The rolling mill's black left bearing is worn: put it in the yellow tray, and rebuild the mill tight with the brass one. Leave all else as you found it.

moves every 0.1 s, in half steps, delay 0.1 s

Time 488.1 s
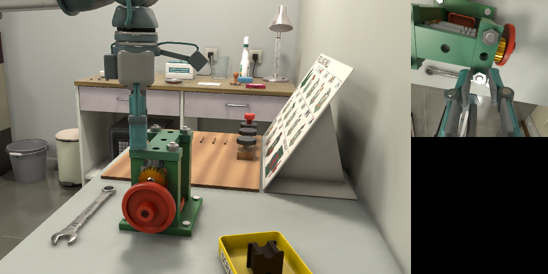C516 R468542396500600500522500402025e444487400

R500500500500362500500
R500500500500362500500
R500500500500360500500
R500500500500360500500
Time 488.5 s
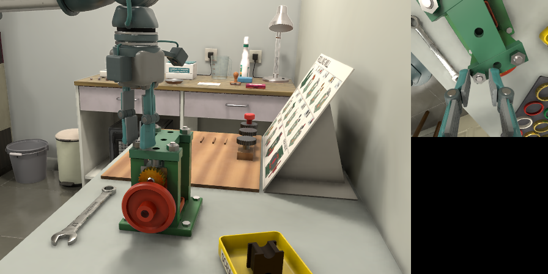C516 R468542396500600500587500450025e444487400

R500500500500364500500
R500500500500378500500
R500500500500396500500
R500500500500432500500
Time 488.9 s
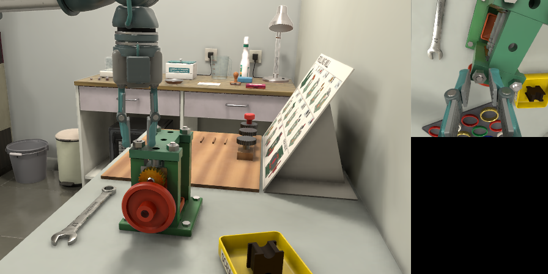C516 R468542396500600500596500529025e444487400

hold
hold
R500500500500498500475
hold
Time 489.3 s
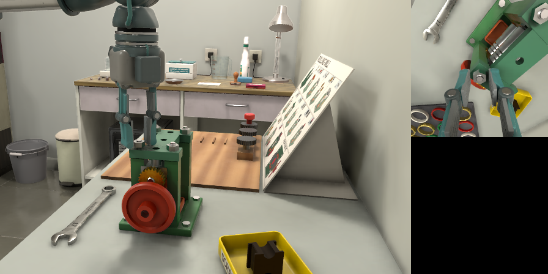C516 R468542396500600500583500556025e444487400

hold
hold
hold
hold
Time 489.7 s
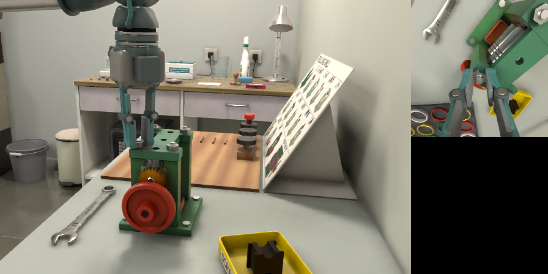C516 R468542396500600500583500556016e444487400

hold
hold
R500500500500542500500
R500500500500586500500
R500500500500620500500
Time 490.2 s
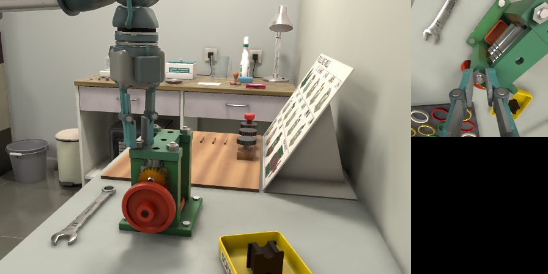C516 R468542396500600500586500551016e444487400

R500500500500632500500
R500500500500636500500
R500500500500638500500
R500500500500640500500
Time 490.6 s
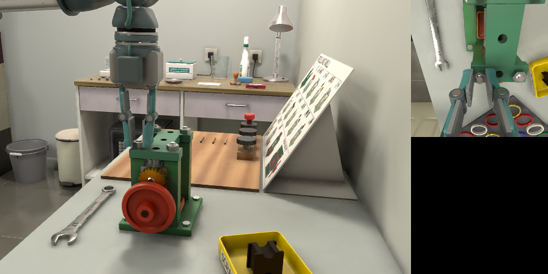C516 R468542396500600500598500479016e444487400

R500500500500640500500
R500500500500640500500
R500500500500640500500
R500500500500640500500
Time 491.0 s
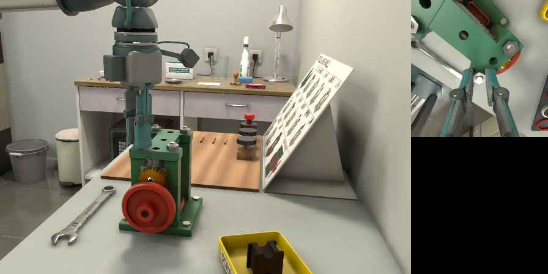C516 R468542396500600500550500414016e444487400

R500500500500640500500
R500500500500640500500
R500500500500638500500
R500500500500638500500
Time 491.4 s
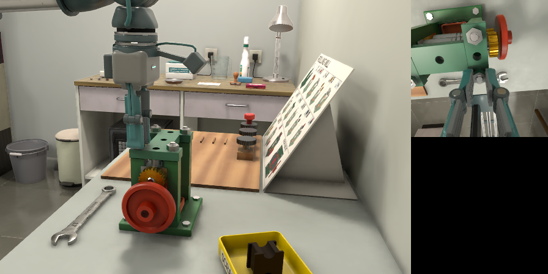C516 R468542396500600500469500405016e444487400

R500500500500640500500
R500500500500640500500
R500500500500640500500
R500500500500640500500
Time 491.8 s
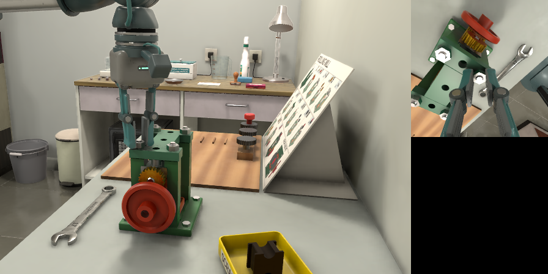C516 R468542396500600500409500458016e444487400

R500500500500640500500
R500500500500640500500
R500500500500638500500
R500500500500640500500
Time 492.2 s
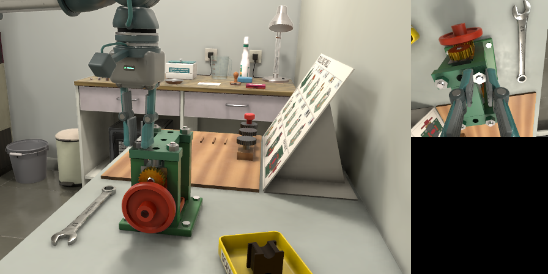C516 R468542396500600500408500540016e444487400

R500500500500636498500
R500500500500624498500
R500500500500602500510
R500500500500566500509
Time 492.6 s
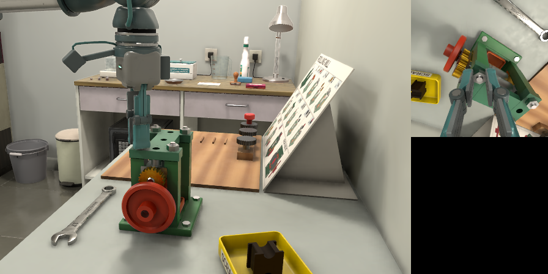C516 R468542396500600500465500594016e444487400

hold
hold
R500500500500496500500
R500500500500460500500
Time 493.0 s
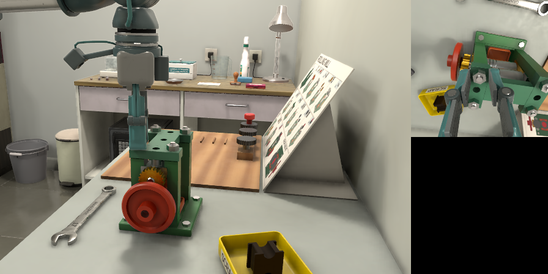C516 R468542396500600500493500600025e444487400

R500500500500418500500
R500500500500384500500
R500500500500368500500
R500500500500364500500
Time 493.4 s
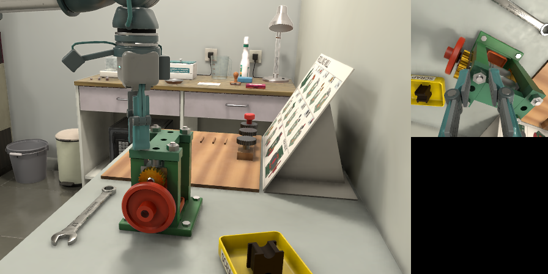C516 R468542396500600500456500590025e444487400

R500500500500362500500
R500500500500360500500
R500500500500360500500
R500500500500360500500
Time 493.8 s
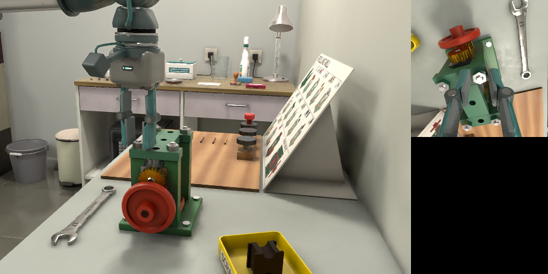C516 R468542396500600500404500529025e444487400

R500500500500360500500
R500500500500360500500
R500500500500360500500
R500500500500362500500
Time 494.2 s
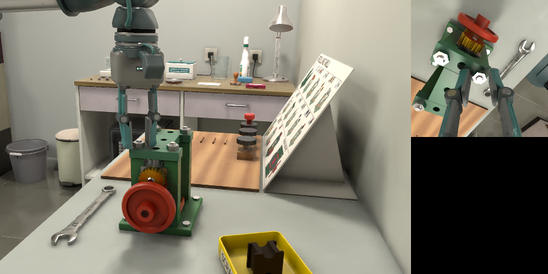C516 R468542396500600500414500448025e444487400

R500500500500362500500
R500500500500360500500
R500500500500360500500
R500500500500360500500
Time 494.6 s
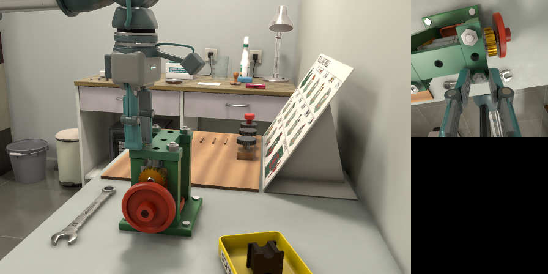C516 R468542396500600500480500402025e444487400

R500500500500360500500
R500500500500360500500
R500500500500360500500
R500500500498362500500
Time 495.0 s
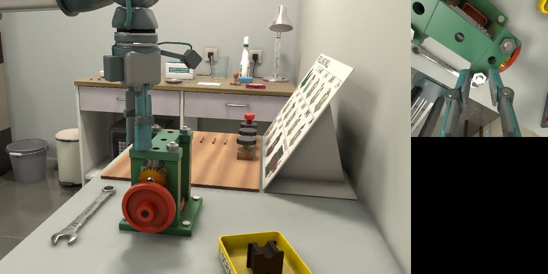C516 R468542396500600500560500420025e444487400

R500500500498362500500
R500500500500360500500
R500500500500362500500
R500500500500376500500
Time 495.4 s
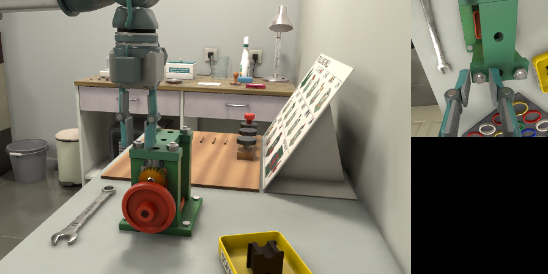C516 R468542396500600500600500490025e444487400

R500500500500398500500
R500500500500434500500
hold
hold
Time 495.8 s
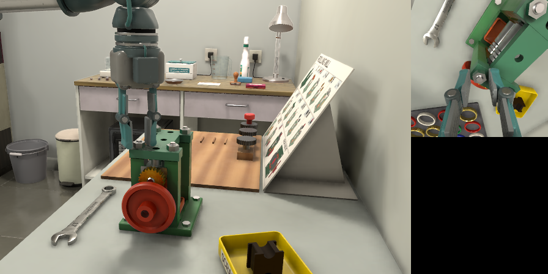C516 R468542396500600500586500552025e444487400

R500500500500498500475
hold
hold
hold
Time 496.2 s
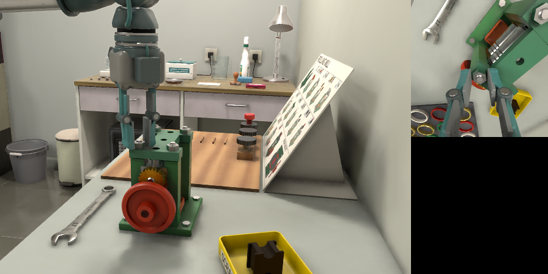C516 R468542396500600500583500556018e444487400

hold
hold
hold
hold
R500500500500538500500
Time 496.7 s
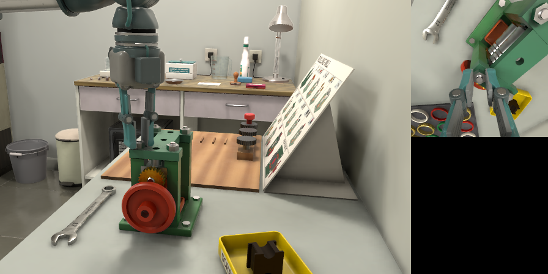C516 R468542396500600500583500555016e444487400

R500500500500578500500
R500500500500610500500
R500500500500622500500
R500500500500626500500
